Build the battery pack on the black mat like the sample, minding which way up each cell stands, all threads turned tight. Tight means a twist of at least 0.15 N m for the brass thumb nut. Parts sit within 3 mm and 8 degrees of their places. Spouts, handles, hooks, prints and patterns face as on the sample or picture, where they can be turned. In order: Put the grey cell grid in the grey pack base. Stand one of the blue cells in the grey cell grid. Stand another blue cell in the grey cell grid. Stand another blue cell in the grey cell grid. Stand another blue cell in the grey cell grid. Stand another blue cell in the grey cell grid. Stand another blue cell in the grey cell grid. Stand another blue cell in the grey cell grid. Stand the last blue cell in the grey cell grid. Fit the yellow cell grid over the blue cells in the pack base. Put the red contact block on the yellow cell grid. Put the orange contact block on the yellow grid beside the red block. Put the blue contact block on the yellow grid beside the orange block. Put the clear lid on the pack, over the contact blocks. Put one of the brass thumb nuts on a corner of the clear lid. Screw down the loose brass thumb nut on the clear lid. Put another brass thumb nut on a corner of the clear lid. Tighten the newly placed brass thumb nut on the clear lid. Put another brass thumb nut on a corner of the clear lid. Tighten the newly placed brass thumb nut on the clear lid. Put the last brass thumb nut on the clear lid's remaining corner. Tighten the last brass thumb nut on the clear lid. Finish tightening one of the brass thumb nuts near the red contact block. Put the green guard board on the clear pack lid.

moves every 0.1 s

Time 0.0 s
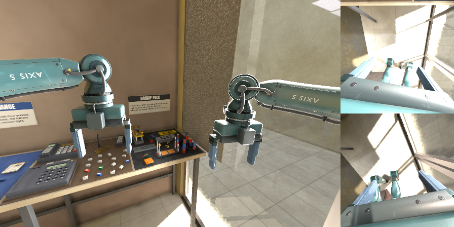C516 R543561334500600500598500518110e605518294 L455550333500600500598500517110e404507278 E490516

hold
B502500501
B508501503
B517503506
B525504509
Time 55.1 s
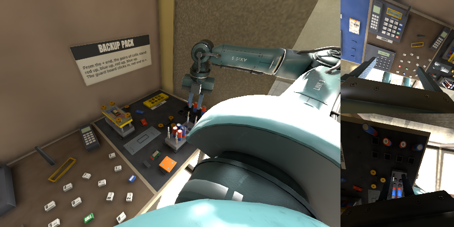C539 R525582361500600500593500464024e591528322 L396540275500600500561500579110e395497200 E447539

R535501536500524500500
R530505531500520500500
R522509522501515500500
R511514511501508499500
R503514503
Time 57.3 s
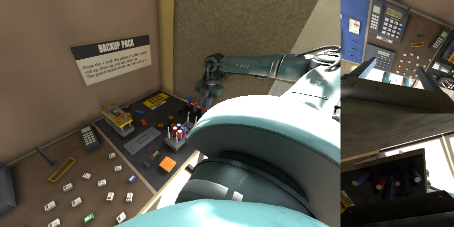C539 R541596377499600500573500431017e591527321 L396541275500600500561500579110e395497200 E447539

R500492500
R500482499
R497466495e503501496
R492454488e503501496
R483453475e502500497
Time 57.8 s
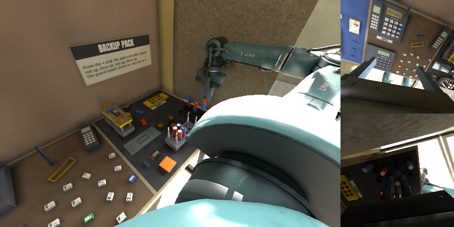C539 R538579373499600500573501431017e592527320 L395540275500600500561500579110e395497200 E447539

R475459463e500501500
R470474458e499502502
R469491457e496501505
R469503457e494503508
R471511460
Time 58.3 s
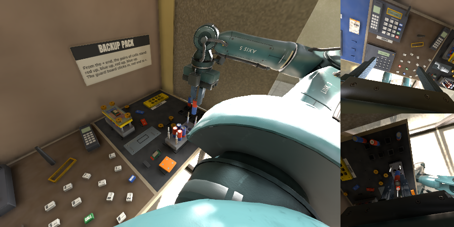C539 R522571350500600501573501431017e591528321 L396541275500600500561500579110e395497200 E447539

R479527471
R488541484
R494536494
R498523498
R500511499
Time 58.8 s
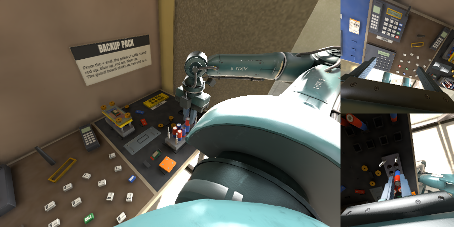C539 R517586344499600500573500431017e590527323 L396541275500600500561500579110e395497200 E447539

R500503500
hold
hold
hold
R500504500500500499500
R500508500
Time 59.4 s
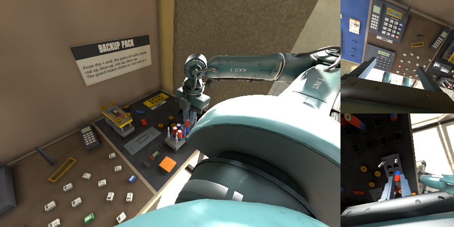C539 R517588344500600500573500431017e590527323 L395541275500600500561500579110e395497200 E447539

R500511500500499499500
R500512500
R500511500
R500509501
R501505500
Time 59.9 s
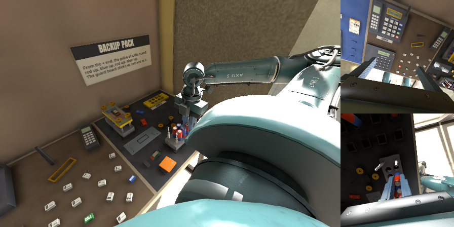C539 R517594344501600500573499432017e589527324 L395541275500600500561500579110e395497200 E447539

R501502500
hold
hold
R500501500500500500510
R500501500500500500506
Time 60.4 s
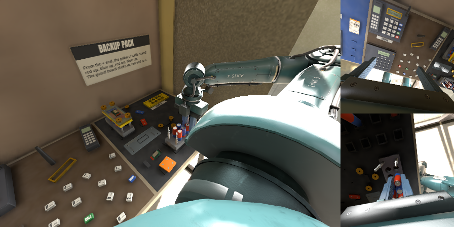C539 R517594344500600500573500432026e589527324 L396541275500600500561500579110e395497200 E447539

hold
hold
R500495500
R500488500
R501479503500499500500
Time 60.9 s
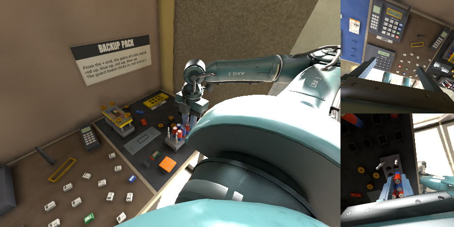C539 R517590344500600500573500432023e589527324 L395541275500600500561500579110e395497200 E447539

R503471508500496500500e502504498
R507474519500489500500
R511487535500481500500
R515497545500476499500
R516500548500474500500
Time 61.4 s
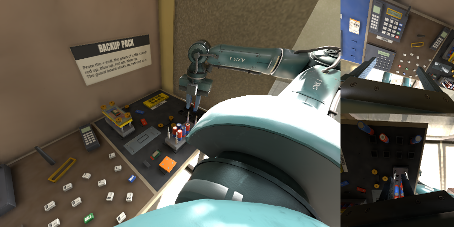C539 R523581361500600500591500458023e589528324 L396540275500600500561500579110e395497200 E447539

R516500548500474500509
R517500548501473500500
R515502544501475500500
R512506537501480499500
R508511525501487499500
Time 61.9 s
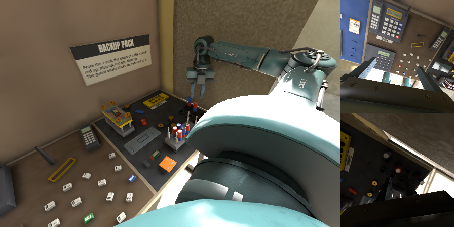C539 R531583384500600500600500500032e584531330 L395540275500600500561500579110e395497200 E447539

R503515511500494500500
R501514502500498500500
R500507500
hold
hold
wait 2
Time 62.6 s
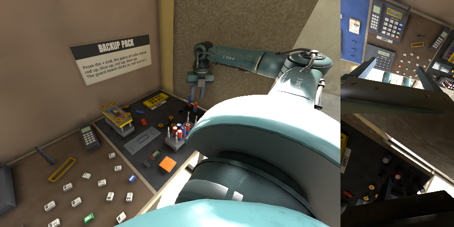C539 R532588385500600500600500503032e584531331 L395540275500600500561500579110e395497200 E447539

R500509500
R500518500
R500519500501500500500
R500515500
R501508500
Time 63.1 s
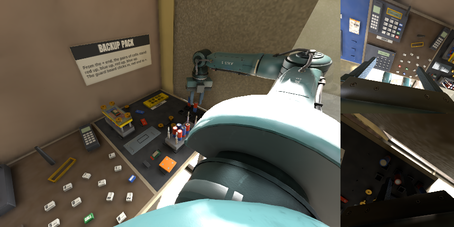C539 R532594385500600500600500504032e584531331 L396540275500600500561500579110e395497200 E447539

R500503500500500500477
hold
hold
hold
hold
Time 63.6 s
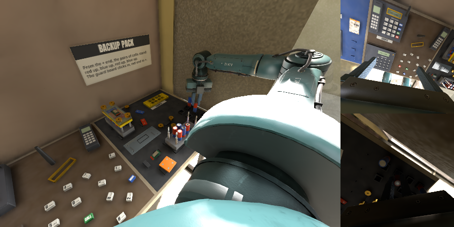C539 R532596385500600501600500503017e583531331 L396540275500600500561500579110e395497200 E447539

hold
R500498500
R500491500
R500482499
R497467494e504503497
R493454486
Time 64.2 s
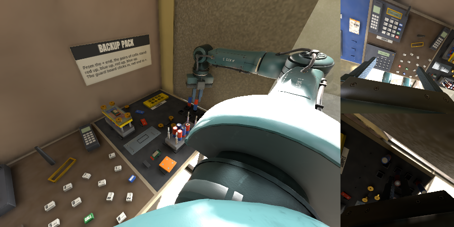C539 R531587384500600501600500503017e584532330 L396540275500600500561500579110e395497200 E447539

R485452471
R479459458
R476475453
R476492452
R475503453
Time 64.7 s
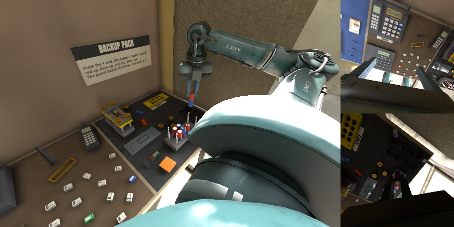C539 R520570363500600501600500503017e585532329 L396541275500600500561500579110e395497200 E447539

R476511455
R483527468
R490541482
R495537492
R499524498
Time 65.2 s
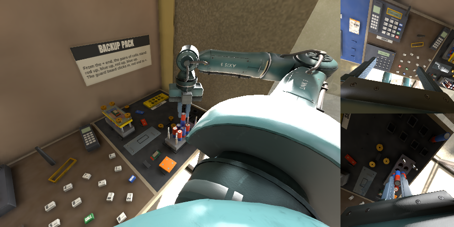C539 R512585348500600500600500503017e585531330 L396541275500600500561500579110e395497200 E447539

R500511500
hold
R500500500
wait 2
R500503500
R500507500
